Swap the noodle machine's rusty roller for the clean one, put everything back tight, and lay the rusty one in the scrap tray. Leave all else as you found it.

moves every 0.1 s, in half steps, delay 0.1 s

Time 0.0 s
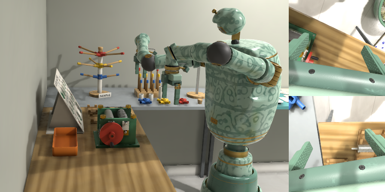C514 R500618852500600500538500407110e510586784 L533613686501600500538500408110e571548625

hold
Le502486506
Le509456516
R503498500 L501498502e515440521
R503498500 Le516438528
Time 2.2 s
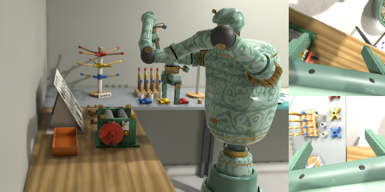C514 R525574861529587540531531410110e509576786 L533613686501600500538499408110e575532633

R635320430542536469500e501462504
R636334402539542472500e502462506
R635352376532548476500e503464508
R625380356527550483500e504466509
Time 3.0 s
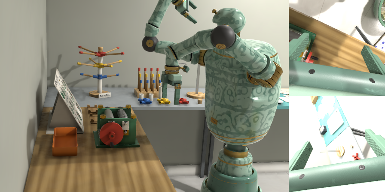C514 R575520812576553538493564424110e510560787 L533613686501600500538500408110e575532633

R547496381507536502500e504484509
R532504405502528503500e504486509
R518506430502520503500e504488509
R512504456501514502500e503492508
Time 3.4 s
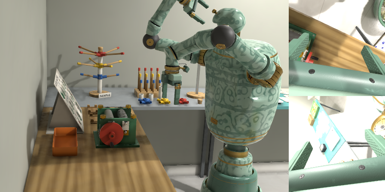C514 R583519789581554523475567430110e511556788 L533613686501600500538500408110e575532633

R506502481e501498502
hold
hold
hold
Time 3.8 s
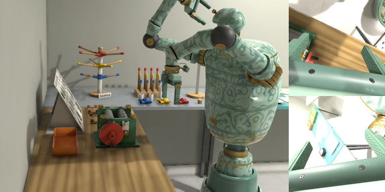C514 R584520785582554520472567432110e511555788 L533613686501600500538500408110e575532633

hold
R502500496501502502500
R505502484501504502500
R509508461501510504500e502494506
R513516436502516506500e504488509
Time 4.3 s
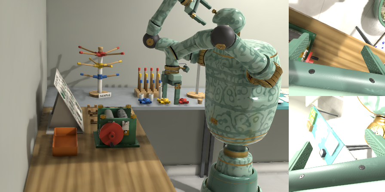C514 R584520782582554518470568433110e511555788 L533613686501600500538500408110e575532633

R512526414503522510500e504488505
R507540395502528513500e504486505
R501556380501532519500e505486506
R489576374502534523500e507484512
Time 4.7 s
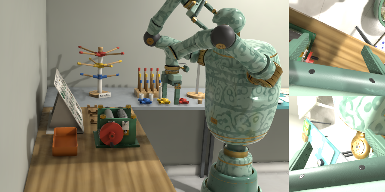C514 R586527763579561506454566441110e512552789 L533613686501600500538500408110e575532633

R472594371501534529500e509480516
R457610378502534536500e509480518
R442622394502530540500e511478514
R425630411504526542500e510482520
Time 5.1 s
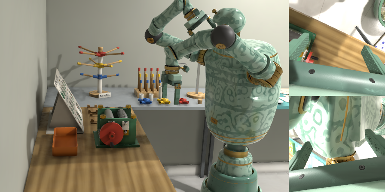C514 R580548737564577491429554456110e513549791 L533613686501600500538500408110e575532633

R413634432505522544500e510484520
R406632457506516545500e510486520
R406626480507510547500e511484522
R406616497508504544500e511486522
